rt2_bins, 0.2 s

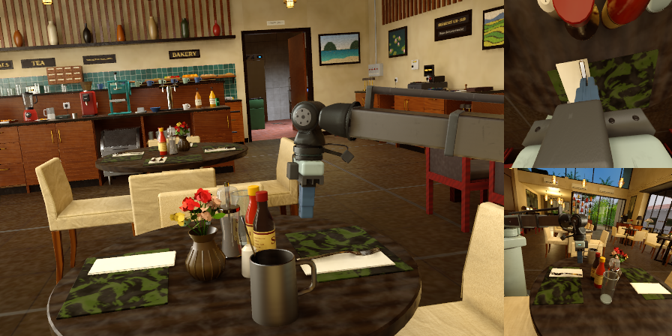R 116 -849 117, 7 -7 -100, -73 -68 0, 2. Camera 1006 -337 415, -79 -58 -18, -58 81 -7

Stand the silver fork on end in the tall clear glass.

0 131 137 99 149 147 126 166
